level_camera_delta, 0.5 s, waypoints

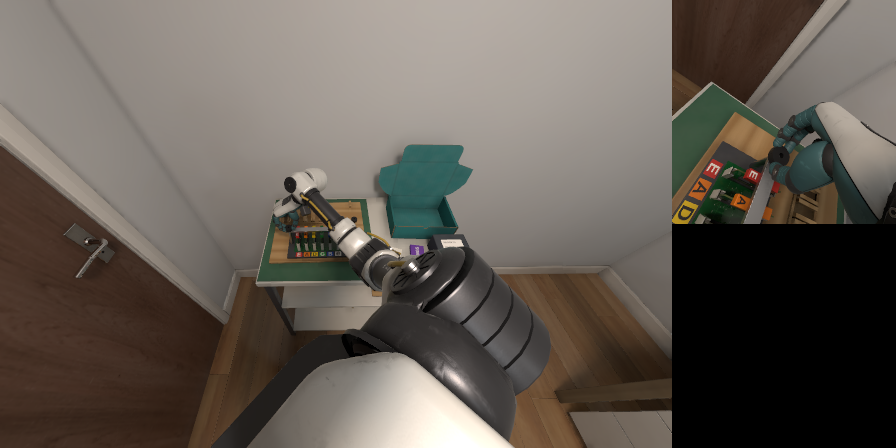R -174 630 523, 1 100 -1, -100 1 -2, 17, tips 15 31 124, 24 63 125, 6 64 126, -10 40 63, -21 39 58. Base. Head -47 49. Camera 753, 0 76 65, 100 0 0

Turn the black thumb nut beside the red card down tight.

R499500500501621500485t502523491i498488496m500487494r500500495l501501496 B500500500
